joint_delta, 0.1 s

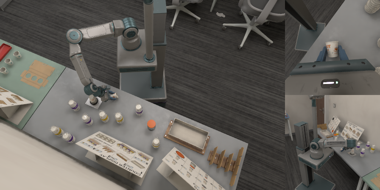R joints -14 76 65 104 137 -61 -97, 204 405 23, -54 -11 -83, -20 98 0, 37. Torso joints 520. Base. Camera -50 1038 1443, 2 -41 -91, -100 3 -4

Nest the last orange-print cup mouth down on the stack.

R501496504501503497501499 B500500500
